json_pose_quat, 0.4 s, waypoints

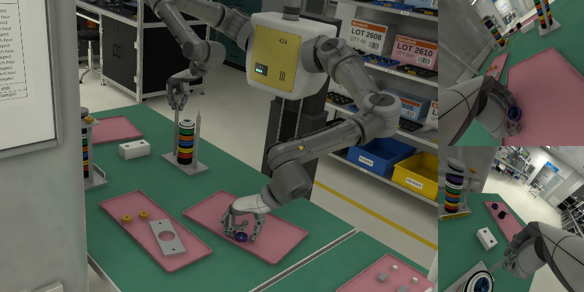R 507 -98 201, 0 0 -100, 27 -96 0, 5, tips 16 38 134, 26 60 134, 7 58 132, -11 47 60. L 680 392 22, 0 -1 -100, -46 89 -1, 39, tips 14 -23 134, 26 -79 135, 7 -79 135, -11 -44 71. Base. Camera 1483 1000 755, -67 -61 -43, -70 71 9
{"right": {"position": [0.507, -0.098, 0.201], "rotation": [0.001, -0.991, -0.137, 0.001], "gripper": 0.005, "thumb": [0.016, 0.038, 0.134], "index": [0.026, 0.060, 0.134], "middle": [0.007, 0.058, 0.132], "ring": [-0.011, 0.047, 0.060]}, "left": {"position": [0.680, 0.392, 0.022], "rotation": [0.001, 0.234, -0.972, 0.003], "gripper": 0.039, "thumb": [0.014, -0.023, 0.134], "index": [0.026, -0.079, 0.135], "middle": [0.007, -0.079, 0.135], "ring": [-0.011, -0.044, 0.071]}, "base": [0.000, 0.000, 0.000]}

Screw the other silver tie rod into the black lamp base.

{"right": {"position": [0.508, -0.100, 0.202], "rotation": [0.000, -0.991, -0.135, 0.001], "gripper": 0.009, "thumb": [0.017, 0.037, 0.134], "index": [0.026, 0.062, 0.134], "middle": [0.007, 0.060, 0.132], "ring": [-0.011, 0.046, 0.060]}, "left": {"position": [0.680, 0.391, 0.022], "gripper": 0.040, "index": [0.026, -0.079, 0.136], "middle": [0.007, -0.078, 0.135], "ring": [-0.011, -0.043, 0.071]}}
